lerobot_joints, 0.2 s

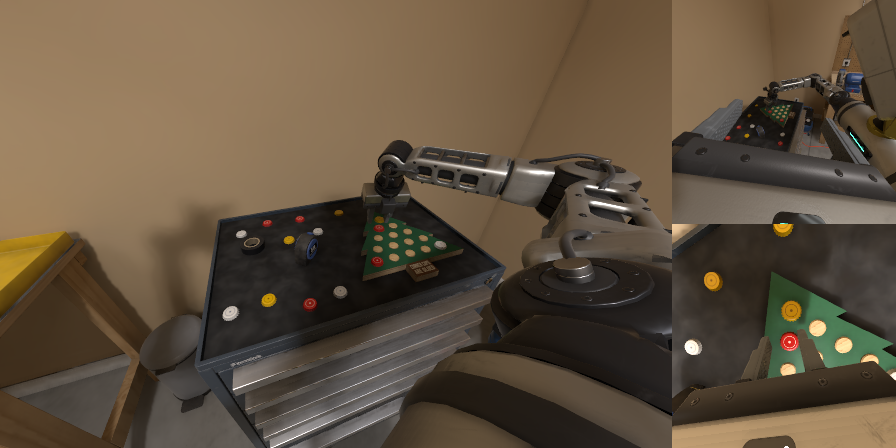R joints 54 87 -55 102 -109 77 54, 425 -511 54, 28 -21 -94, -61 -79 0, 37. L joints 82 38 -21 99 -50 79 -30, 351 99 470, -9 -98 -18, -96 13 -25, 110. Torso joints 471. Base. Head -42 34. Camera 105 -59 402, 61 -55 -56, -67 -74 0
{"right_j1.pos": 53.9, "right_j2.pos": 86.8, "right_j3.pos": -55.4, "right_j4.pos": 101.7, "right_j5.pos": -108.6, "right_j6.pos": 76.6, "right_j7.pos": 54.3, "right_grip.pos": 34, "left_j1.pos": 81.6, "left_j2.pos": 38.3, "left_j3.pos": -21.2, "left_j4.pos": 99.5, "left_j5.pos": -50.0, "left_j6.pos": 78.7, "left_j7.pos": -29.7, "left_grip.pos": 100, "t1.pos": 471.1, "forward.pos": 0.0, "left.pos": 0.0, "turn_left.pos": 0.0, "pan.pos": -42.2, "tilt.pos": 34.3}

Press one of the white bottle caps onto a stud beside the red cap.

{"right_j1.pos": 58.9, "right_j2.pos": 79.2, "right_j3.pos": -54.4, "right_j4.pos": 99.1, "right_j5.pos": -110.8, "right_j6.pos": 84.4, "right_j7.pos": 53.9, "right_grip.pos": 34, "left_j1.pos": 81.6, "left_j2.pos": 38.3, "left_j3.pos": -21.2, "left_j4.pos": 99.4, "left_j5.pos": -49.9, "left_j6.pos": 78.8, "left_j7.pos": -29.8, "left_grip.pos": 100, "t1.pos": 470.9, "forward.pos": 0.0, "left.pos": 0.0, "turn_left.pos": 0.0, "pan.pos": -42.1, "tilt.pos": 34.3}
